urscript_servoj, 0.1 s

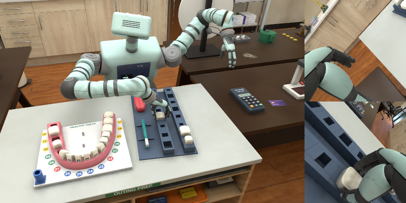R joints 112 47 -69 97 -96 69 152, 535 49 49, 0 0 -100, 11 99 0, 32, tips 13 16 104, 18 61 105, 3 61 105. L joints 78 145 -38 116 150 -75 32, 417 414 221, 0 0 -100, -100 0 0, 81, tips 13 10 103, 18 -89 104, 3 -90 105. Torso joints 77. Base. Camera 1342 -210 733, -79 21 -58, 26 97 0
servoj([1.9470, 0.8123, -1.2075, 1.6938, -1.6767, 1.2028, 2.6444]) # right
rq_move(152) # right
set_thumb([0.013, 0.016, 0.104]) # right
set_index([0.018, 0.061, 0.105]) # right
set_middle([0.003, 0.061, 0.105]) # right
servoj([1.3694, 2.5353, -0.6545, 2.0299, 2.6156, -1.3170, 0.5671]) # left
rq_move(0) # left
set_thumb([0.013, 0.010, 0.103]) # left
set_index([0.018, -0.089, 0.104]) # left
set_middle([0.003, -0.090, 0.105]) # left
set_torso([0.077])
set_base([0.000, 0.000, 0.0000])

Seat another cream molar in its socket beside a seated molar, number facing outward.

servoj([1.9560, 0.8123, -1.2040, 1.6913, -1.6728, 1.2114, 2.6438]) # right
rq_move(199) # right
set_thumb([0.014, 0.037, 0.099]) # right
set_index([0.017, 0.046, 0.101]) # right
set_middle([0.003, 0.054, 0.103]) # right
